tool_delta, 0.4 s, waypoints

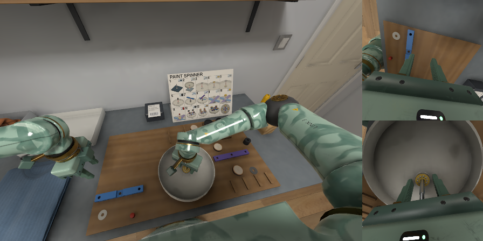R 23 544 214, 0 100 0, -88 0 48, 49. L -319 434 168, 1 100 0, -20 0 98, 42. Base. Head -12 47. Camera 603, 0 73 68, 100 0 0

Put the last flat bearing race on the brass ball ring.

R500499474500500500500 L500500500 B500500500
